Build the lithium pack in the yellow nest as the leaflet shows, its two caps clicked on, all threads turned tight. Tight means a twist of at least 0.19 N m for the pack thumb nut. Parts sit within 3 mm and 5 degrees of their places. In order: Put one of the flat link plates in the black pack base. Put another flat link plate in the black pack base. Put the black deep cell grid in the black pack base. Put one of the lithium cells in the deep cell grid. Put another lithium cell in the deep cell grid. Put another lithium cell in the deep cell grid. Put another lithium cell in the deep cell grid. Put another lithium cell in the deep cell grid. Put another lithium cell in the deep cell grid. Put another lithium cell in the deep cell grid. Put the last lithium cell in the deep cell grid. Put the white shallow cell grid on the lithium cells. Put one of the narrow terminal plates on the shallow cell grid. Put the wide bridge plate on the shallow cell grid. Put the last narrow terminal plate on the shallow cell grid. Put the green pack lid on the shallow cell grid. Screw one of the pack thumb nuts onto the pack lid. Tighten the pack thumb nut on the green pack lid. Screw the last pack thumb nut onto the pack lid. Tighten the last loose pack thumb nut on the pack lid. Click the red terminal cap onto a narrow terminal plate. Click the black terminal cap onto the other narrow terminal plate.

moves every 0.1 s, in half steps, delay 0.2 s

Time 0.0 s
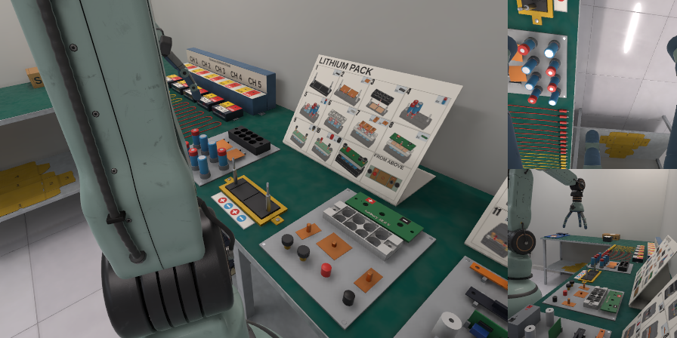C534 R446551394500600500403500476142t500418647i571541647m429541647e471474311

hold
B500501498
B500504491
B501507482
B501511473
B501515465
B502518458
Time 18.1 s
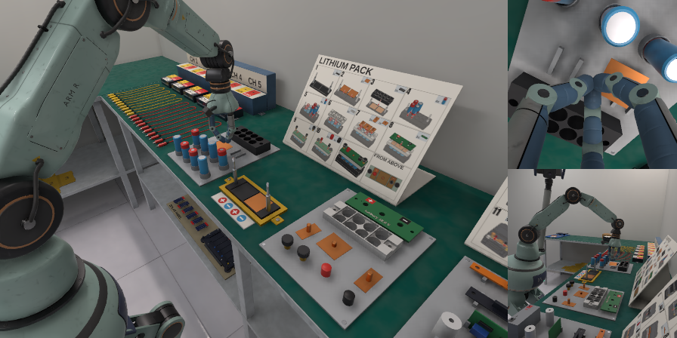C534 R472611454501599490439509579000t500494647i507504647m494504648e439506391

R500526500t500504498
R500516500
Rm506497497
hold
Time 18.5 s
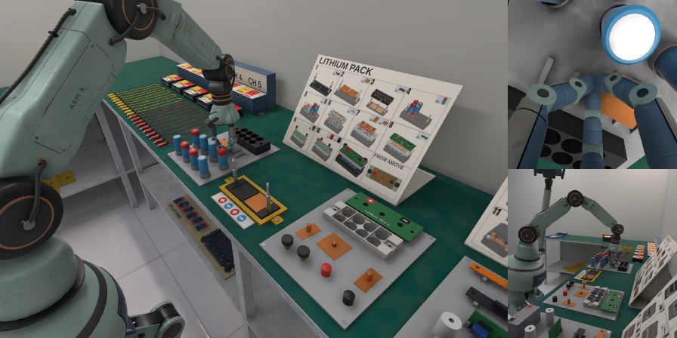C534 R472617454502599490439509579000t500494647i507504647m494504647e440509393

Rm506498497
hold
R497502501t500503497
R494500506m505498497
R491500511t500503498i496498497
R491500513
R491500513i496498498
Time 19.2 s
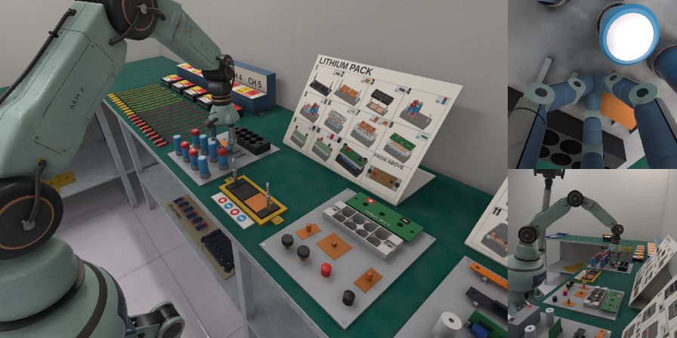C534 R471617455501599490439509579000t500493646i507504647m494504647e440509394

R490500512
R492500509m505499498
hold
R500500500
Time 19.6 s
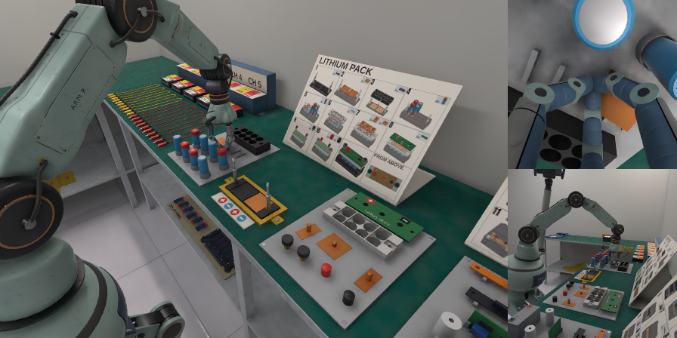C534 R469617457501599490439509579000t500493646i507504646m494504647e439510395

R505500496
R507500493
R505498492
R504498493
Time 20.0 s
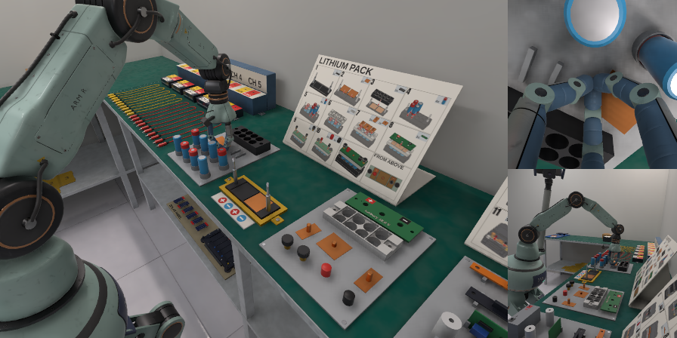C534 R469617457502599490439509579000t500493646i507504647m494504647e439510395

hold
R499500502
R493500507
R490502512
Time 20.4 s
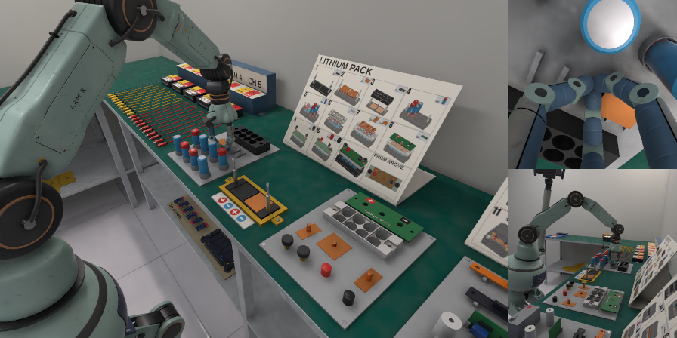C534 R470617456501599490439509579000t500493646i507504647m494505647e439510394

R490502515
R489500517
R488500514
R492500509
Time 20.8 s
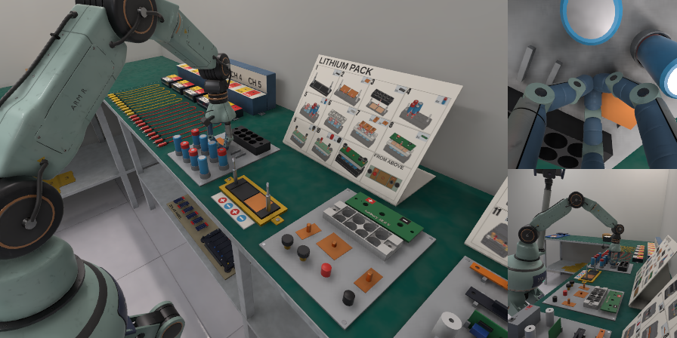C534 R468617459501599490439509579000t500493646i507504647m494505647e438511396

R497500505
hold
R501498498
hold
